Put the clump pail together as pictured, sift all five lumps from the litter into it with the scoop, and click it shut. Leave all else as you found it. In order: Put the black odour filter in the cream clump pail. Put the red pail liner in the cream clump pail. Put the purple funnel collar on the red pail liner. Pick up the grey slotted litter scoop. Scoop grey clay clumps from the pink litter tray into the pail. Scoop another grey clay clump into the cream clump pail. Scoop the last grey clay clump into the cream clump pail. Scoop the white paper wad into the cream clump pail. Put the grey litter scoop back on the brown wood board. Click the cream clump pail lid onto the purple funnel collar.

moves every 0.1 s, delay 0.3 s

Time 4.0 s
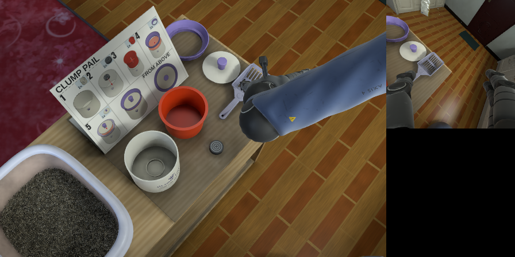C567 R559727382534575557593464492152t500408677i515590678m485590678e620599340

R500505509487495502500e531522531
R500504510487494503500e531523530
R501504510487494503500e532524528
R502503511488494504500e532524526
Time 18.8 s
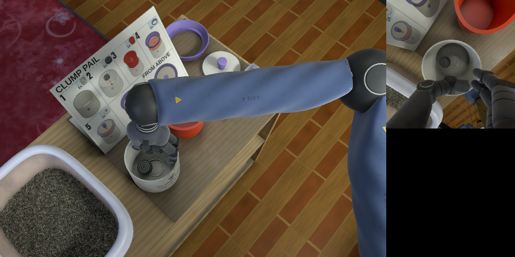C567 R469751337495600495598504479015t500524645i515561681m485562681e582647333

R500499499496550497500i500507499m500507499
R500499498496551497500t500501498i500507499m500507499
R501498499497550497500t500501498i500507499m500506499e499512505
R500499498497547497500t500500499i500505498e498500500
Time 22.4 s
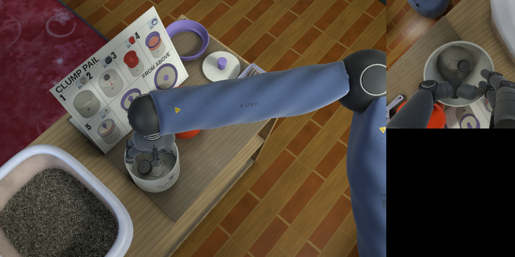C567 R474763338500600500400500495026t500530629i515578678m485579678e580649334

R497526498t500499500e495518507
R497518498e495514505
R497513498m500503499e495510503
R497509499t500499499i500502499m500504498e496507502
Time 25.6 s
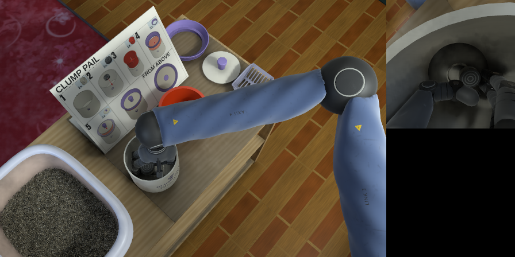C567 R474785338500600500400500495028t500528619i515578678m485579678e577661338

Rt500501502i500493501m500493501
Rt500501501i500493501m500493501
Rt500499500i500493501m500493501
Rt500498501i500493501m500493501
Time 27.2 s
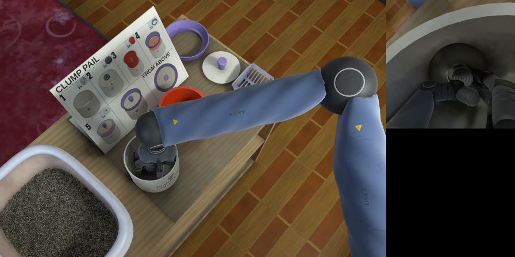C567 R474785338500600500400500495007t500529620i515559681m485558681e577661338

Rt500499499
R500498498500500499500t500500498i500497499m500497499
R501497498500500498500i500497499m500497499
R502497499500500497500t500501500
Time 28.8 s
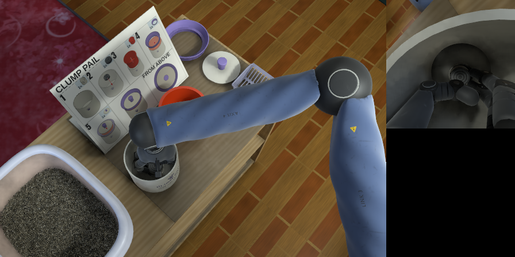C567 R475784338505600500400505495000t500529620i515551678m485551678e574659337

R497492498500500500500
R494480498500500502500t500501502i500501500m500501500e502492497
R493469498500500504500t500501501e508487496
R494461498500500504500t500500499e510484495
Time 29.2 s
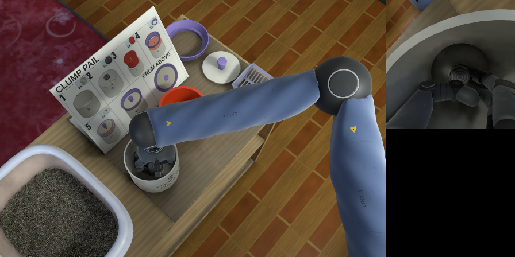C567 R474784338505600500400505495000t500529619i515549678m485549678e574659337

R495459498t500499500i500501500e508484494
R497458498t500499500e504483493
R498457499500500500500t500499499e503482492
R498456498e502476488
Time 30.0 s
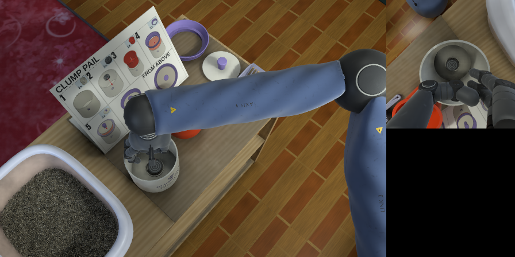C567 R471756338499600500400499495000t500528619i515551678m485551678e579644331

Rt500501502
hold
Rt500499499
R500498497t500499500
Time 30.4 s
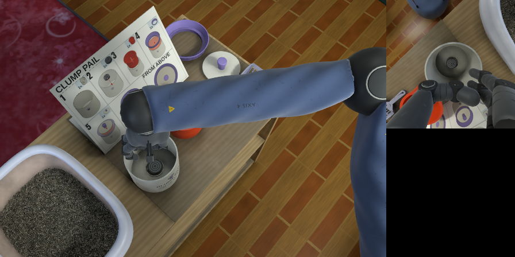C567 R471750338500600500400500495000t500529620i515551678m485551678e578637327

R499499497
Rt500499499
Rt500500498
Rt500500499
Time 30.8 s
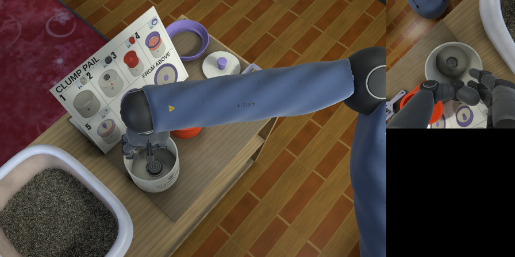C567 R471749338500600500400500495000t500529620i515551678m485551678e578637327

Rt500501500
R500498499500488500500t500477539i500482500m500482500
R500498499500469500500t500444555
R500499498501454500500t500449548e497490494
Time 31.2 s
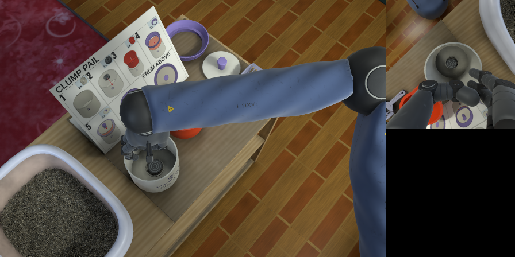C567 R471750338500600500400500495000t500529619i515551678m485551678e578637327

R500499498501449500500t500461524
R500498498501449500500t500477508e496487491
R500498498501449500500
R500498498501449500500t500489502e496488490
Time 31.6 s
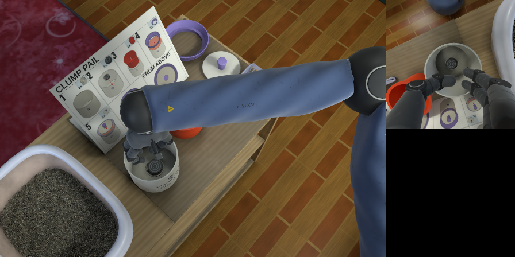C567 R471750338500600500414500449029t500482672i515534678m485534678e577633324

R500498498501449500500t500497499
R500499499501449500500e495487489
R499498499501449500500
R499498498500449500500e494487488
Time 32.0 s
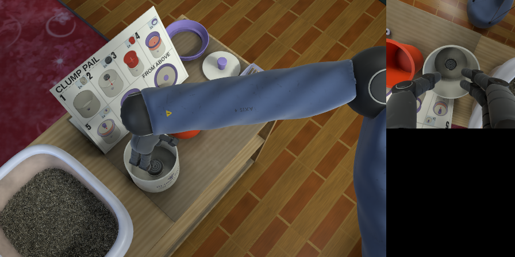C567 R471750338500600500471500404046t500465678i515533678m485533678e576628320

R500499498500449500500
R500499499501448501500e494487487
R500499499501447501500
R500497498501447501500
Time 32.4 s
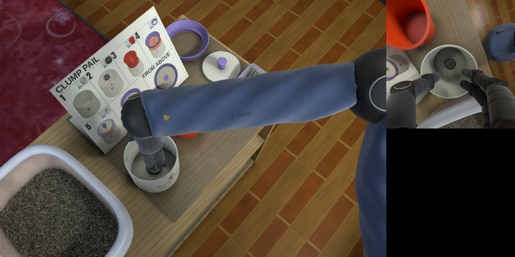C567 R470750338501600500535499406045t500465677i515533678m485533678e574623316

R500498498501447500500e491486485
R500498498501448500500
R501497501502453500500e496493493
R509489516505468502500e517504508
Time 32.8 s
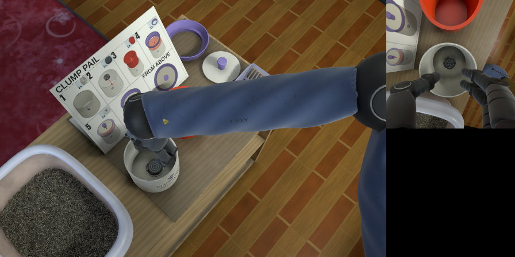C567 R471750338500600500594500466045t500465677i515533678m485533678e570615308

R518481533509482504500e537512521
R525480543512489505500e547521529
R525485544513490505500e548528533
R524494544513491505500e547536535
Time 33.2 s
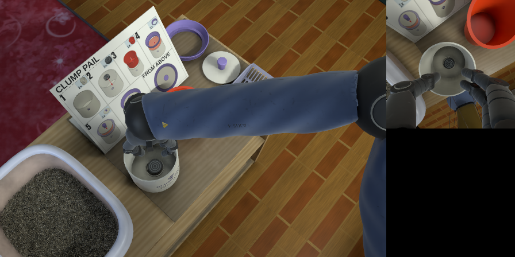C567 R472748340499600503598500520045t500465677i515533678m485533678e572613306

R523500545513491505500e548543536
R523510542513491504500e546551536
R522517539512492504500e544558535
R520524537511493504500e542561532
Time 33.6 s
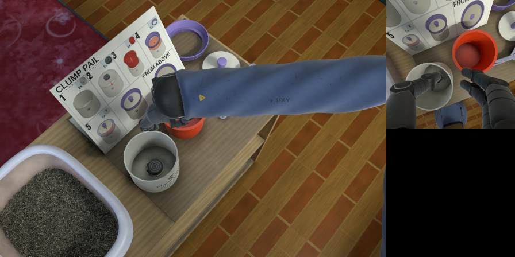C567 R482742359490598518593503536045t500465677i515533678m485533678e593623318

R518526533510494504500e537557526
R511517520507496502500e523536515
R504506506e509515506
hold
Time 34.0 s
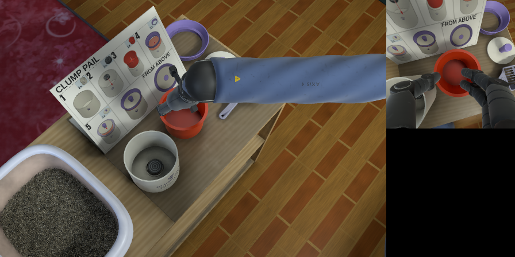C567 R491749377482593531588501548045t500465677i515533678m485533678e612645332

hold
R499508500t500505500i500496500m500496500
R499518501t500513500i500488500m500488500
R498523502i500488500e499521509
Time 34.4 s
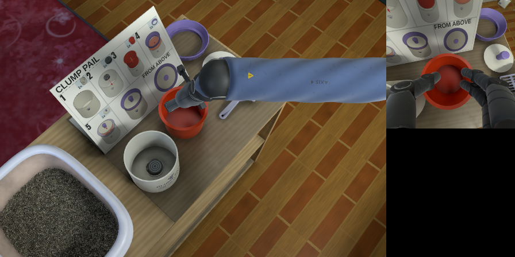C567 R494754382479591536586500552045t500465677i515533678m485533678e618653335

R498522501t500513500i500488500m500488500e501528511
R498521501t500506500i500494500m500494500
R498521501t500506500i500495500m500495500
R498520501t500501500i500499500m500498500
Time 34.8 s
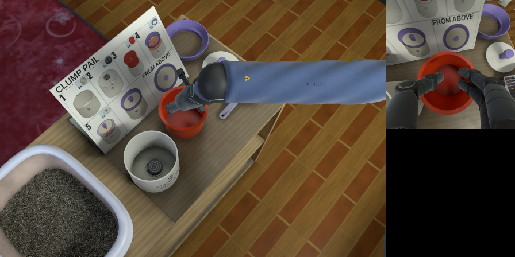C567 R493760383479591536586499551027t500475677i515525678m485525678e617657337

R498520501t500505498i500496499m500497499
R498520502t500501500i500497500m500497500
R498519502t500504498i500497499m500497499
R498518501t500507497i500495498m500495498
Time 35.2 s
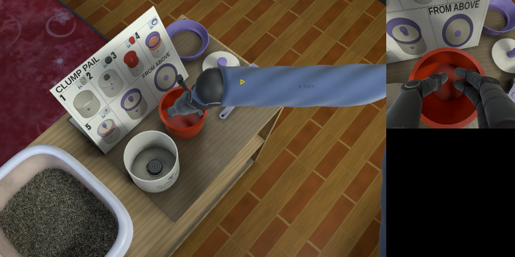C567 R493770384479591536586499551012t500483677i515518678m485518678e615664340

R498517501t500509497i500494498m500494498
R498517501t500497502i500500501m500500501
R499516501t500494503
R499508500e499505502
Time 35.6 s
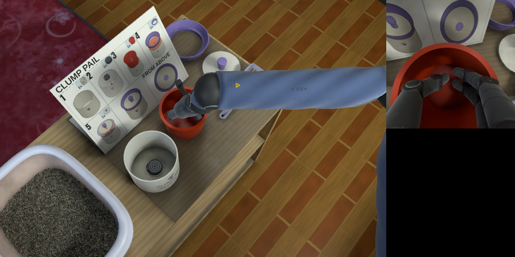C567 R492780385479591536586499551003t500488674i515513677m485514677e613670342

R500502499e500502501
Re501501500
hold
hold
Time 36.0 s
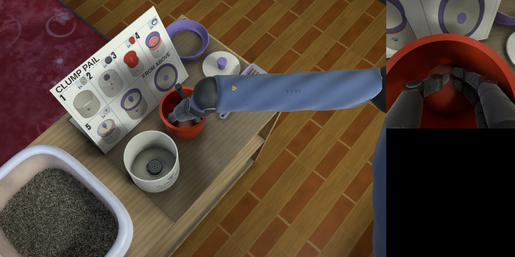C567 R491785386479591536586500551007t500485677i515514678m485514678e612672343

hold
Ri500501500
hold
R499498500
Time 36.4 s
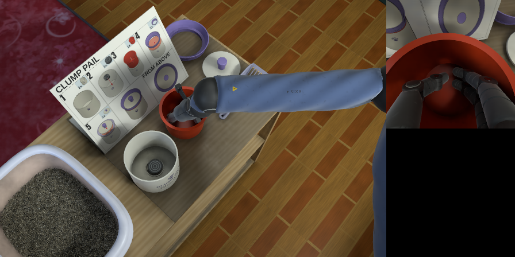C567 R491785386479591536586500552007t500484677i515514678m485514678e612672342

hold
hold
hold
Rt500492500i500509500m500509500
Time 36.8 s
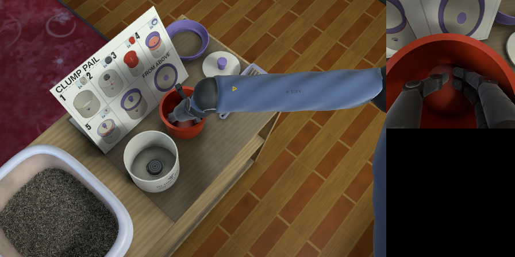C567 R491785386479591536586500552007t500484677i515514678m485514678e612672343

R500497499t500483500i500518500m500517500
Ri500521499m500516500
R500496498t500488500i500518500
R500496498t500484501i500521501m500514501
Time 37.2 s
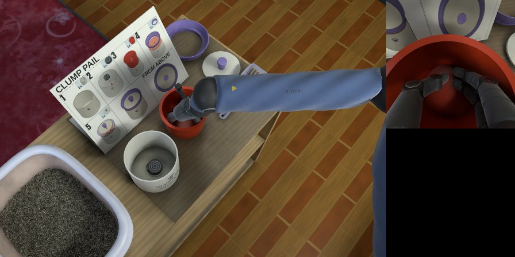C567 R491785386479591536586500552014t500481677i515518678m485518678e612672342

R500496499t500481501i500524501m500516501
R500496499t500478501i500526501m500518501
Rt500475501i500528501m500520501
R500496498t500472501i500531501m500523501
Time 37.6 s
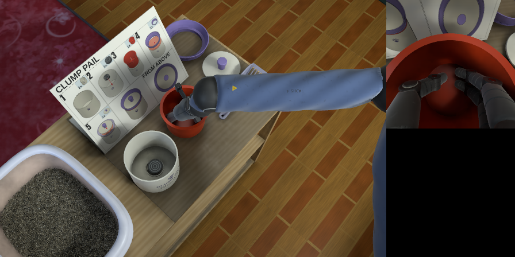C567 R491785386479591536586500552016t500481676i515519676m485520677e612671342

R500494498t500469500i500533500m500525500
R500485499t500466500i500535500m500527501
R500474499t500465499i500538499m500529500
R499460497t500464500i500540499m500532500
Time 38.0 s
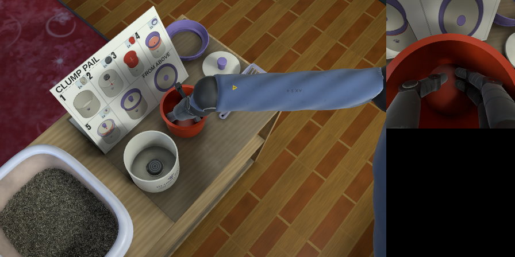C567 R491784386479591536586500552016t500481675i515519677m485520677e612671342

R499450495500499500500i500543499m500534500e505479493
R498443495i500545499m500536500e505476491
R498443494500499500500t500462501m500539500e503477491
R496449491500498500500m500540499e500480492
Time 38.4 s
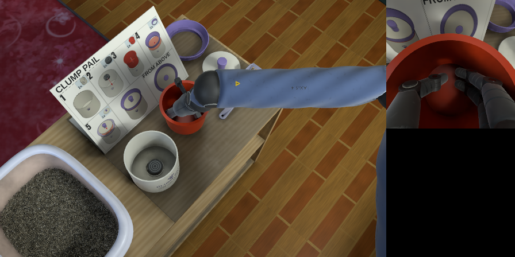C567 R491775386479591536586500552014t500483674i515519676m485520677e614667341

R493454487500497499500m500541498
R490462481500497499500i500541497m500541497
R485470474500496500500m500540497
R482481466500494500500
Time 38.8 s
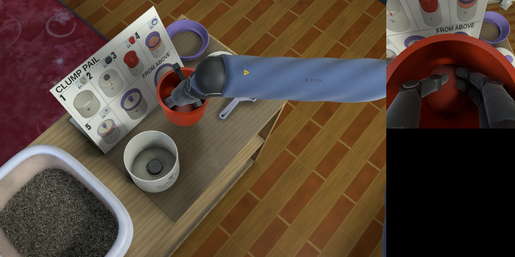C567 R490750383477590536584500554017t500484675i515523678m485524678e616655336

R478489459500493500500i500539497e485491497
R475496456500493499500e481491497
R474500454500493500500e480493498
R475505455500493500500
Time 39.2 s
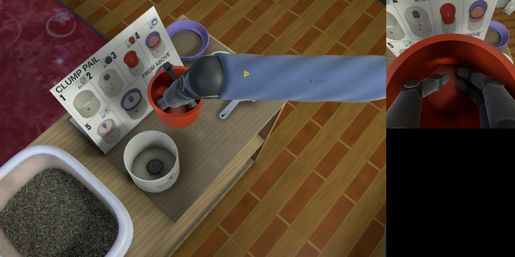C567 R484740374475590535581500559017t500485675i515524678m485525678e613651334

R477508458499494500500
R478514460499495500500
R481516465499496500500
R488511477
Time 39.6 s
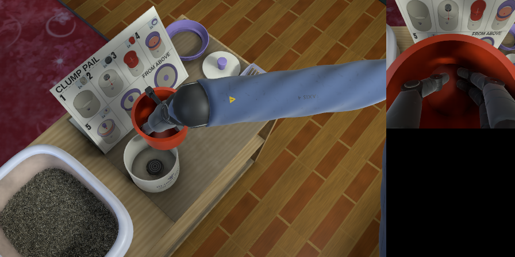C567 R472741354472590532574499567017t500485675i515524677m485525678e602646333

R496502491i500540498
Rt500460500
hold
hold
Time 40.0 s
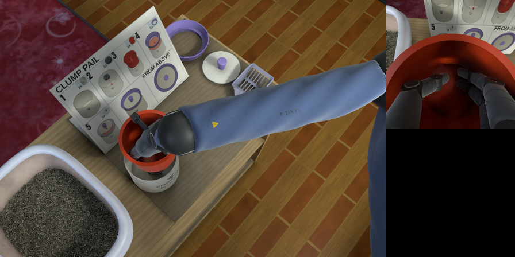C567 R465747343471591530571500570017t500485675i515524677m485525678e596647334

hold
hold
Rt500459501
hold
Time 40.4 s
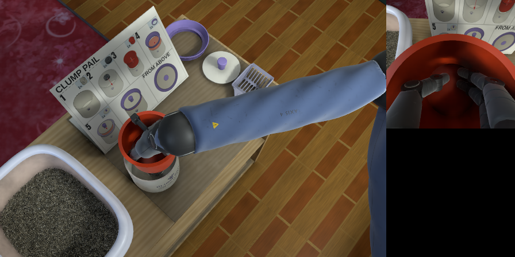C567 R466747343470591530571500570016t500486674i515525678m485525678e596647334

Ri500539497
hold
Rt500458501
hold
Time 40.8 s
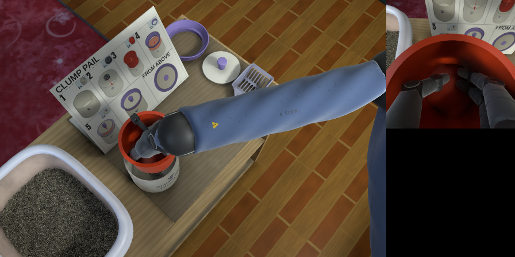C567 R466747343470591530571500570016t500486674i515525678m485525678e596647334

hold
hold
hold
hold
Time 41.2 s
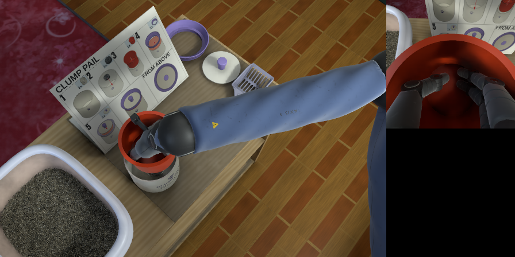C567 R466747343470591530571500570017t500485674i515524678m485525678e596648334

hold
hold
hold
hold
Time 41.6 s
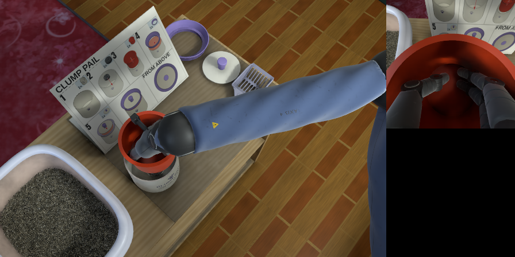C567 R466747343470591530571500570017t500485675i515524678m485525678e596647334

hold
hold
hold
hold
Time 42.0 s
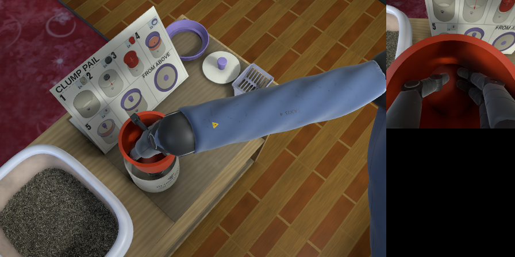C567 R466747343470591530571500570017t500485675i515524678m485525678e596647334

hold
hold
hold
hold
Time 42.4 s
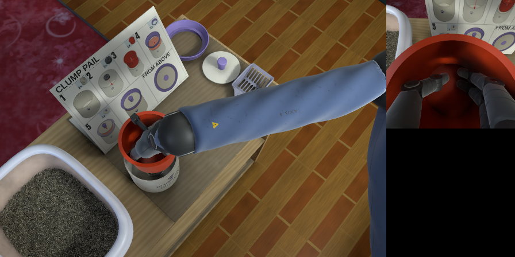C567 R466747343470591530571500570017t500485675i515524678m485525678e596647334

R497508496500500502500
R494518495499500504500e501514506
R495529496e499518508
R498534498e497520509
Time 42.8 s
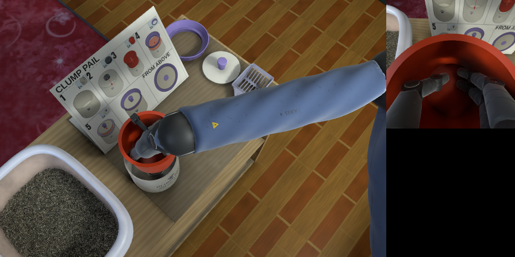C567 R465747343470591530571500570017t500485675i515524678m485525678e596647334

R499538498e496524511
R500537499e496523510
R500534499e496520508
R500529498
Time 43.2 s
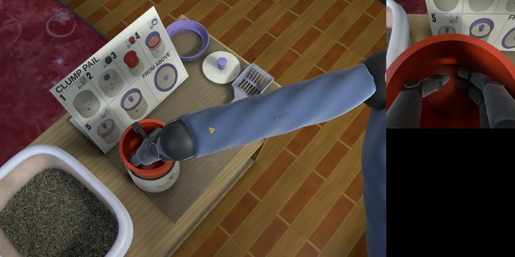C567 R464762342467590529571503570017t500485675i515524678m485525678e594656338

R500523498
R500516499
R500508499
hold
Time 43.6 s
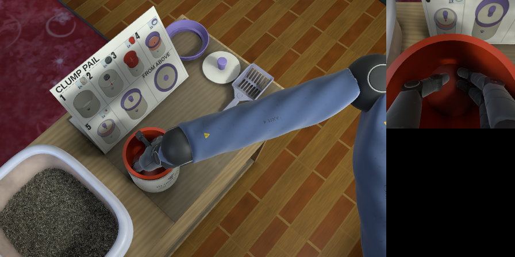C567 R464774341467590529571503570017t500485675i515524678m485525678e592661340

R500500499
hold
hold
Rt500480504i500513502m500512502
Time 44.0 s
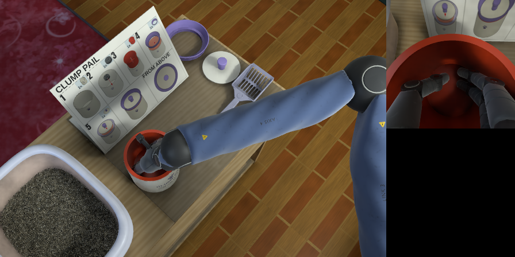C567 R464778341468590529571503570017t500485675i515524678m485525678e591663341

Rt500497504i500493501m500493501
Rt500499504
Rt500501503
Rt500503500i500496500m500496500
Rt500502499
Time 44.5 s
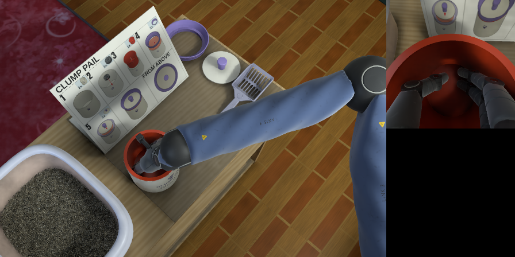C567 R464778342468590529571502570021t500482677i515525679m485526679e591663341

Rt500501498i500499501
Rt500500498
hold
hold
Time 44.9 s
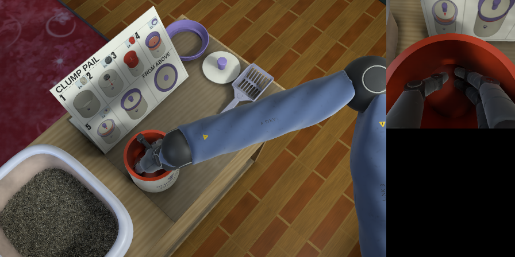C567 R464778341467590529571503570011t500484678i515518679m485519679e592664341

hold
R503480495
R506461492e513481494
R508450491e515475491
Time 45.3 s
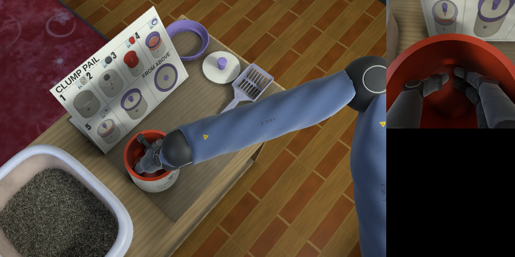C567 R464778342467590529571503570011t500484677i515517680m485519679e592664341

R508451491e514478491
R507452491e514480491
R507455494e514481492
R510463505498501500500e519489495
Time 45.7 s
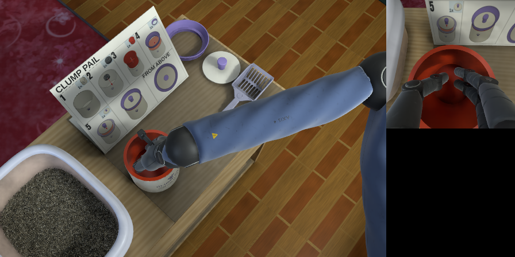C567 R467760339466590529571504570011t500484677i515517680m485519679e597655337

R514473519496503501500e525498498
R518485535495505502500
R520493546494506503500
R521499552493507503500
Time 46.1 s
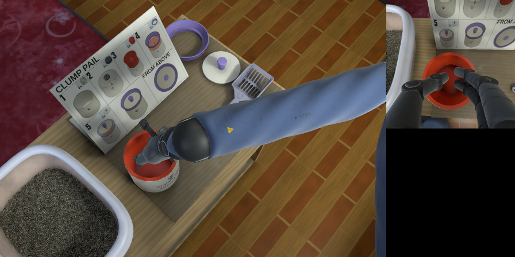C567 R471745341466590527572506569011t500484677i515517680m485518679e606649334

R522499553493507503500e528519505
R522498551494507503500e525516503
R522497551494507503500e522516503
R522498551494507503500e518517503
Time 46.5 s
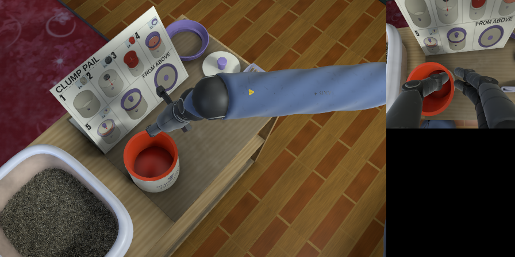C567 R479744359465591522577515562011t500484677i515517680m485518679e616655336

R522498553493507504500e515516503
R521499552493507504500
R522498552494507503500
R522498551494507503500
